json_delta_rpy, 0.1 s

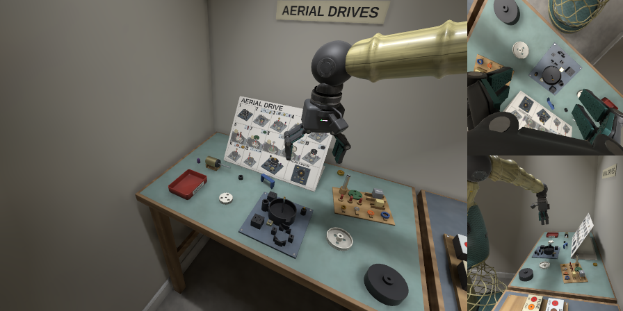R 652 -138 1106, 0 0 -100, 0 100 0, 112. Base. Head 7 35. Camera 138 9 1451, 82 9 -57, 11 -99 0

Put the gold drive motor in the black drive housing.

{"base": {"forward": 10.1, "left": 0.2, "turn_left": 2.6}}
